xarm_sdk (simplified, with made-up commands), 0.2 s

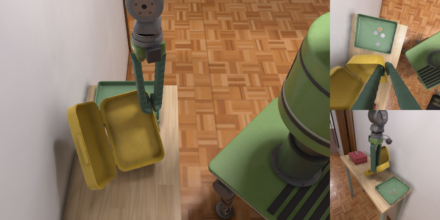R 410 429 961, -5 5 -100, -42 -91 -3, 2. Camera 9 771 1630, 43 -42 -80, -71 -71 0
arm.set_servo_cartesian([409.7, 428.6, 960.6, -178.3, 3.7, -24.4])
arm.set_gripper_position(12)

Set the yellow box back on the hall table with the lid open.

arm.set_servo_cartesian([397.1, 444.4, 942.3, -176.0, 12.4, -23.6])
arm.set_gripper_position(0)
